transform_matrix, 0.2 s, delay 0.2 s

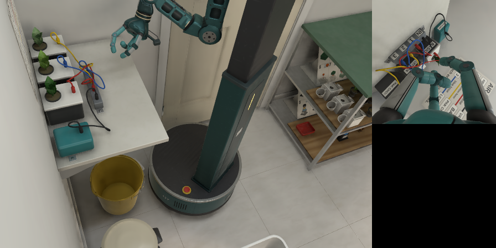R 273 297 167, -10 89 -44, -10 44 89, 30, tips 0 26 115, 19 11 152, -19 11 152. Base. Camera -451 998 1060, 30 -54 -79, -78 -61 12
matrix: -0.990 -0.101 -0.095 0.273 -0.130 0.435 0.891 0.297 -0.049 0.895 -0.444 0.167; gripper: 0.030; thumb: 0.000 0.026 0.115; index: 0.019 0.011 0.152; middle: -0.019 0.011 0.152
base: 0.000 0.000 0.000

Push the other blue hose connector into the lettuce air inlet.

matrix: -0.991 -0.052 -0.120 0.259 -0.131 0.460 0.878 0.289 0.010 0.886 -0.463 0.150; middle: -0.020 0.012 0.152
